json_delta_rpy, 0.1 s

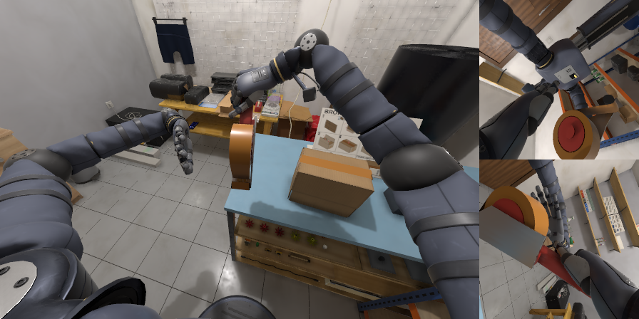R 571 159 1178, 31 40 -86, -56 81 17, 0, tips 65 96 79, 21 40 78, 5 41 75, -12 40 69, -28 41 65. L 419 186 1141, 5 -100 3, 99 5 -16, 30, tips 55 -104 75, 27 -143 97, 4 -153 102, -17 -144 97, -40 -123 85. Base. Head 17 43. Camera 130 27 1399, 70 22 -68, 30 -96 0

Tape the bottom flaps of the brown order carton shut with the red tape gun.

{"right": {"position": {"x": -0.1, "y": -0.7, "z": 0.3}, "rotation": {"roll": -0.2, "pitch": 0.2, "yaw": 0.2}}}
